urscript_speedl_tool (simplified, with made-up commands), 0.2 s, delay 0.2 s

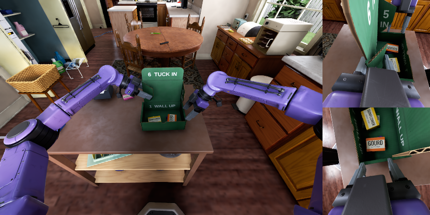R 136 469 422, -46 89 -1, -2 0 100, 66. L -64 406 504, 82 57 8, 1 13 -99, 42. Base. Head 2 46. Camera 1352, 0 71 70, 100 0 0

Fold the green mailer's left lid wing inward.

right: speedl(in_tool([0.000, 0.000, 0.000, 0.00, 0.00, 0.00]), a=5)
right: rq_move(75)
left: speedl(in_tool([-0.068, 0.021, -0.105, -0.09, 0.00, -0.09]), a=5)
left: rq_move(76)
set_base([0.000, 0.000, 0.00])
set_head([0.00, 0.00])
